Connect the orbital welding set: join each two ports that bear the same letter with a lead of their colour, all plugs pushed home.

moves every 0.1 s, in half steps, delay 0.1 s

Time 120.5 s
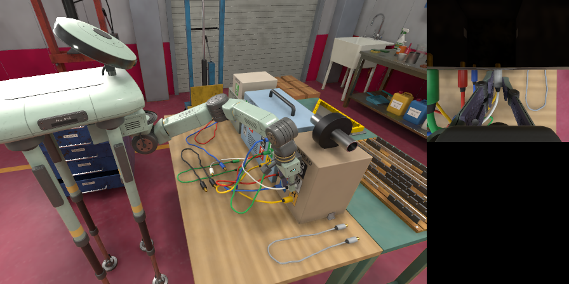C535 R569646393531595508525500403016e509607466

hold
hold
R502500501500500500511
hold
hold
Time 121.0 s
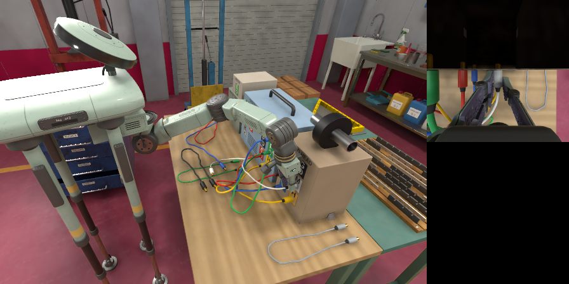C535 R569646393531595508525500403022e509607466

hold
hold
hold
R496488499500500500511
R491466496
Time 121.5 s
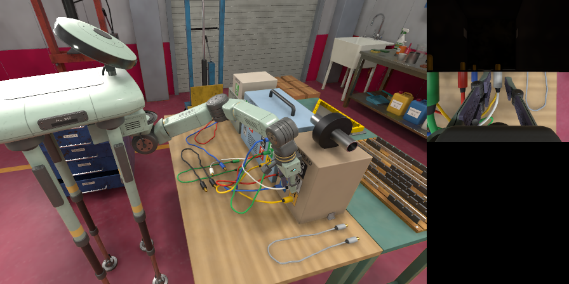C535 R569646393531595508525500403027e508607465

R484440500498506501500
R477420506498518501500
R466408519501530502500
R451408527501538502500
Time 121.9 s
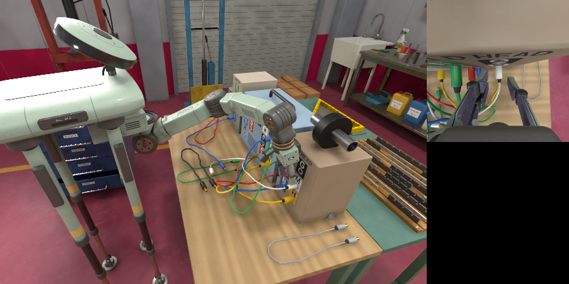C535 R564630394531595504514500401038e505600468

R436430538501542502500
R420464548501542502500e481494586
R409494555501540504500
R406516558501538504500
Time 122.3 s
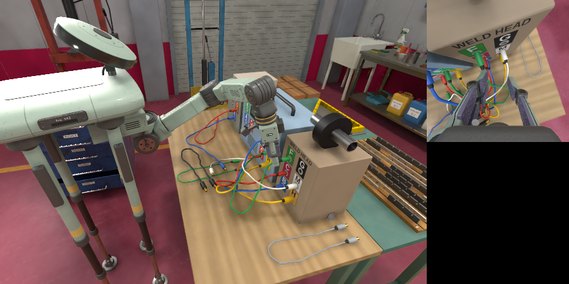C535 R548621403530595495484500401038e501597484

R403528557501540504500
R407536556501540504500
R409542555501540504500
R409546553501538504500
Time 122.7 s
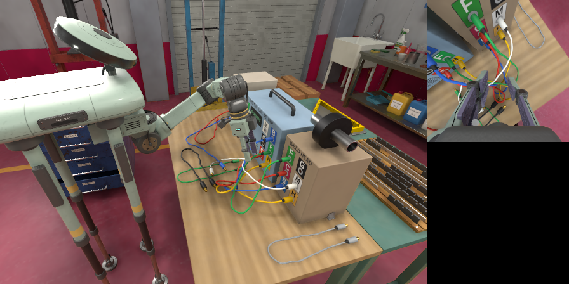C535 R529627415527595487457500410038e496605504

R410550551501540504500
R414552550503540503500e471550570
R414560552503540505500e459544573
R420566548503540505500e464554566
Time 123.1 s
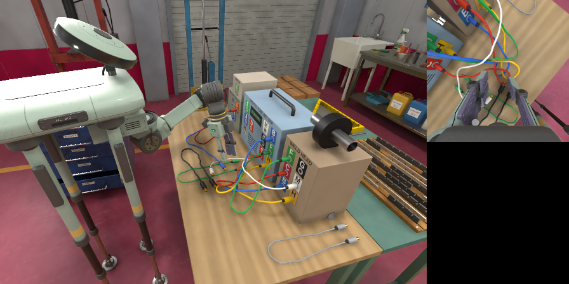C535 R511638425522596482433501425038e489615519

R434580538501540504500
R455596526501540504500
R475604515501538504500
R487600506503532503500
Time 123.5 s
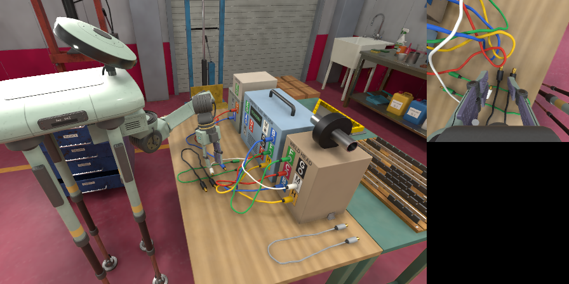C535 R501656431515596477415500447038e486633528

R494584502502522501500
R498564501
R501536502500502500500
R500516500
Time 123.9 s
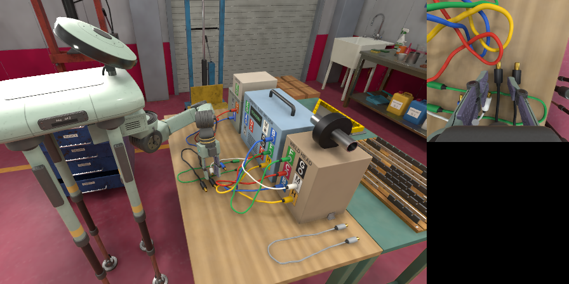C535 R500670432512597477410500456038e485643530

hold
hold
R500500500
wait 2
R502514499
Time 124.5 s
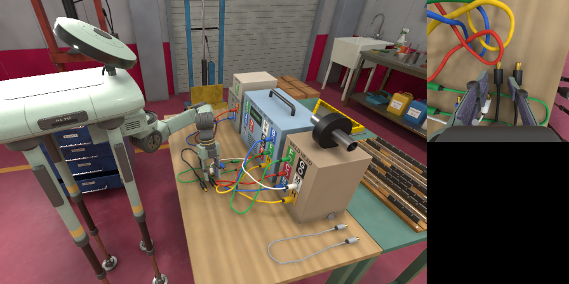C535 R500671432512597477410500456038e485644530

R502528499
R502534499
R500528500500502500500
R500518500
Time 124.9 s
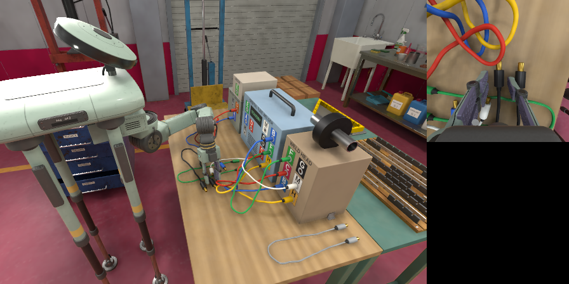C535 R500677431511597477410500456038e484647530

hold
hold
R500504500500500500461
hold
hold
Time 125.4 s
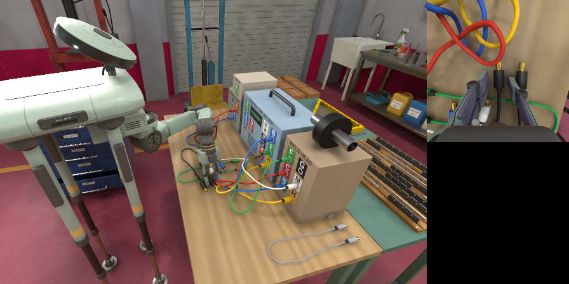C535 R500677431512597477410501457037e484648530

R499504498499500502500
hold
hold
hold
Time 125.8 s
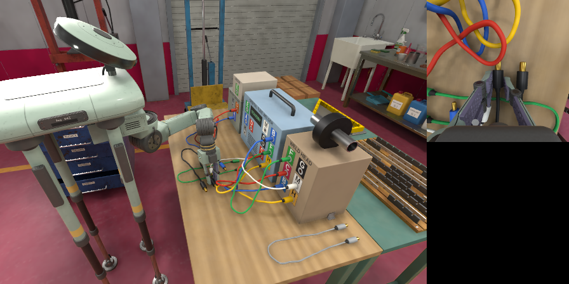C535 R500677432512597477410501456021e484648530

hold
hold
hold
hold
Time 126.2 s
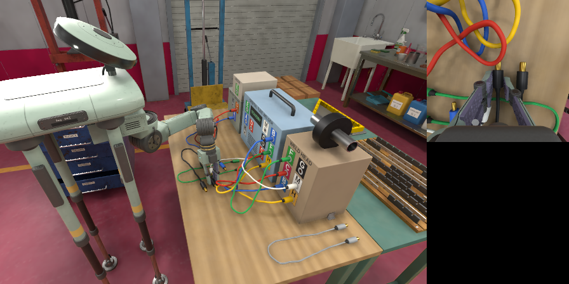C535 R500677432512597477410501456020e484648530

hold
R498480499
R498454499499496502500
R502426499500484500500
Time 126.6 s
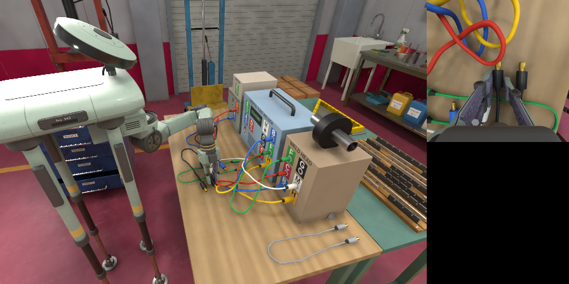C535 R500674431511597477410500456020e484645530

R502406501500472500500
R502392501500462500500
R505388503500456500500
R517390510500454500500
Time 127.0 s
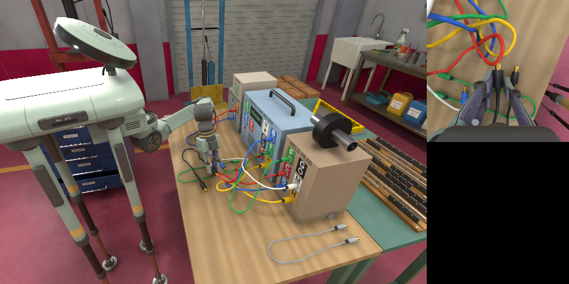C535 R501655432516597480422500438020e485627527

R532396518498452499500
R550408532498450499500
R567424542499450498500
R581442549500450500500
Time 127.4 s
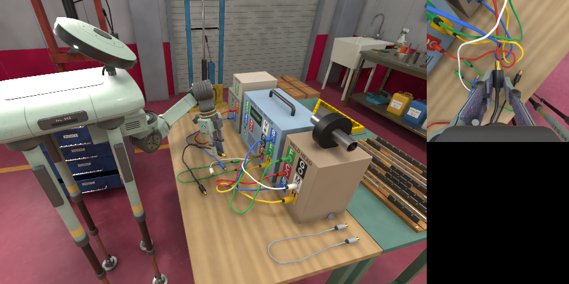C535 R508634437523596485447500415020e481612526

R589458555502450499500
R592476558501452498500
R594496558501452496500
R584530550501448496500
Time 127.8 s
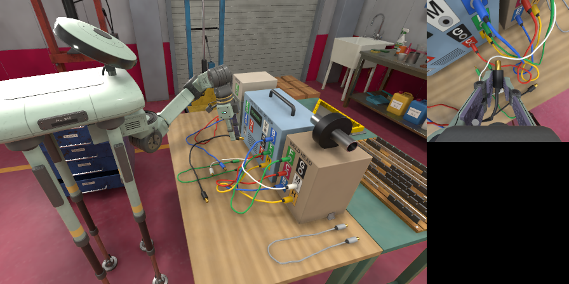C535 R527626448526596494480500402020e478607526

R572562543501446498500
R549582528501452498500
R533588516499460498500
R527568509499474498500
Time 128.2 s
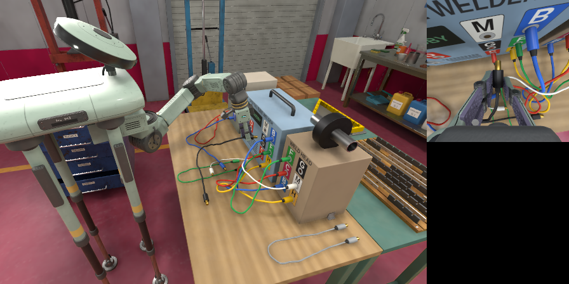C535 R540639456528596505516500401020e478609526

R527542507500486500500
R518516504
R506506500
R500500500
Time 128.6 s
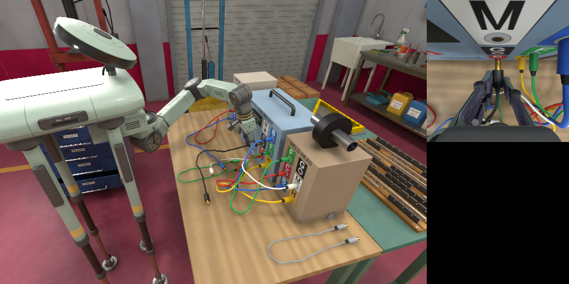C535 R544646457527596507525500403020e480610526

hold
hold
hold
R511498503500496500500
R520498507500494500500
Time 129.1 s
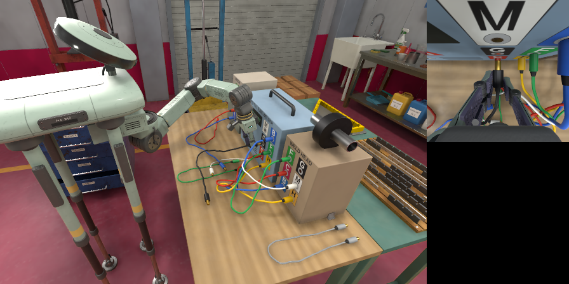C535 R545646457527596507526500403020e480610526

R527500507
R527500507
R527500507501500496500
R529502509502500493500
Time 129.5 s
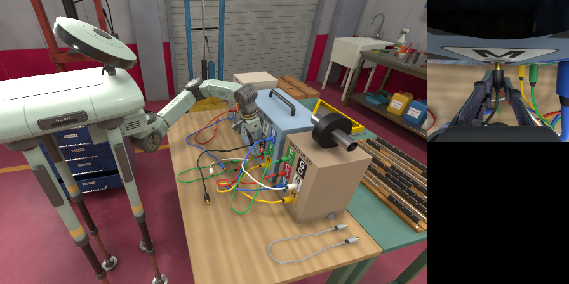C535 R550646458527596508527500404020e482610524

R530502511502500493500
R534500512502498493500
R532502510
R523500508
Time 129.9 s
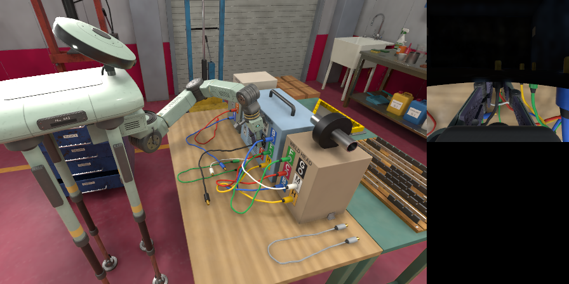C535 R552646459528596509527501404020e482611524

R514500505499498496500
R502500501498498501500
R500498500
hold
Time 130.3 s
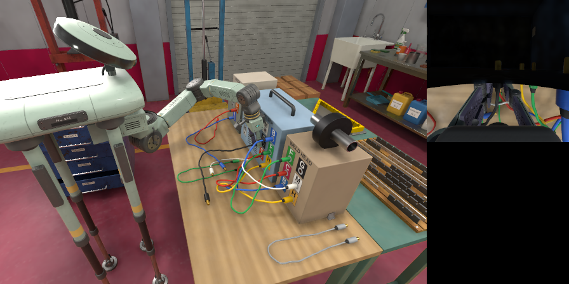C535 R552646459527596508527500404020e482610524

hold
R502500499500498500511
hold
hold
hold
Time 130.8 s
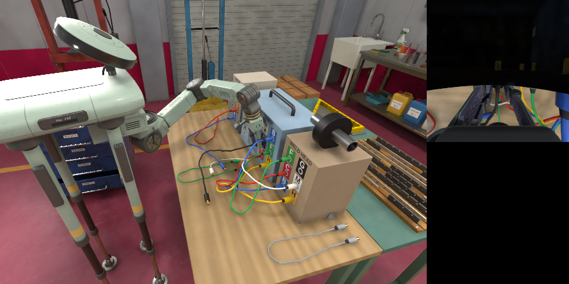C535 R552646459527596508527500404028e482610524

hold
hold
R496488501498500501503
R491470498
R478456495500510500500
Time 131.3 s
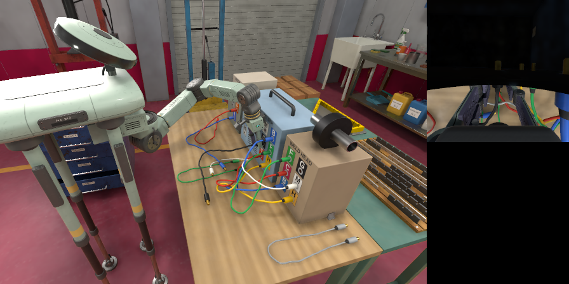C535 R551645459527596508528500404033e482609524

R457454493500528500500
R431466491500546500500
R410482489501558502500
R399500486501562502500
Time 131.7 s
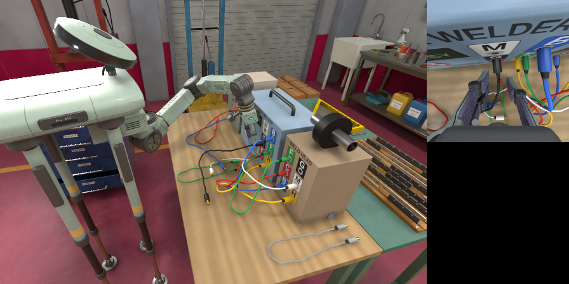C535 R540636457529596501504500400034e476610529

R396508484501564502500e459530542
R396520484501568502500e455526539
R401534485501566504500e466542536
R405550486501566504500e482566532
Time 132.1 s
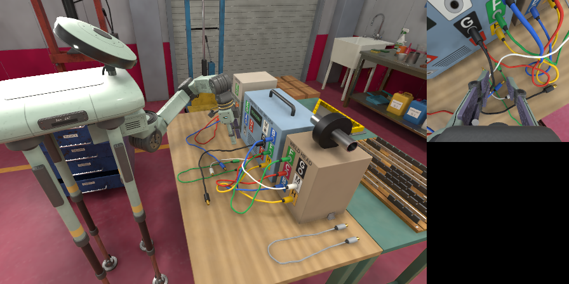C535 R519639454526596489459501409034e468617537

R411556486501566504500e492576525
R420566488501568504500
R440576491501566504500
R461584494501560504500
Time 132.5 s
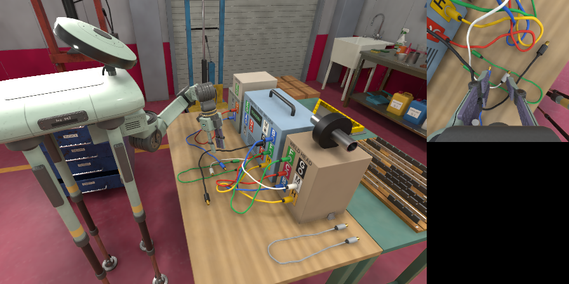C535 R502651451517596480422501437034e467634541

R482586496501548502500
R496574499501532502500e507594494
R500558500501516502500e514590484
R502534499e514564484
